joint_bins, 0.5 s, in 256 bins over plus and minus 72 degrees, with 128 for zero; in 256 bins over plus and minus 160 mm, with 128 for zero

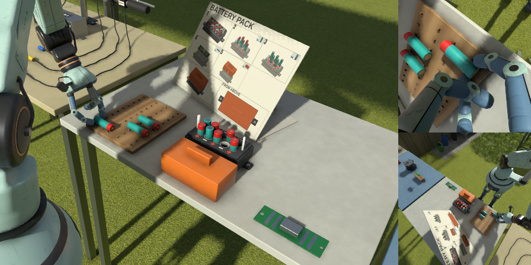R joints -43 41 103 -35 62 -21, 342 200 36, 0 -58 -81, -1 81 -58, 34, tips 0 28 102, 20 11 146, -20 12 147. Torso joints 271. Base. Camera -210 -535 662, 66 45 -60, 60 -80 6

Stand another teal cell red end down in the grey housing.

128 128 128 128 128 128 21 128 128 128 115 121 122 141 121 122 128 128 128 128
